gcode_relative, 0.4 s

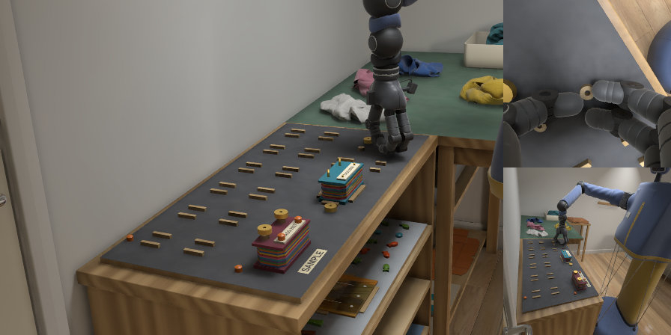R 603 -353 21, -1 -1 -100, -88 48 0, 5, tips 0 -16 159, 15 14 161, -15 9 159. Base. Camera -189 1099 617, 60 -72 -36, -78 -62 -6

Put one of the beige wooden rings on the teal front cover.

G91 G1 X0.3 Y3.8 Z13.0 A0.0 B0.0 C0.0 S0.0
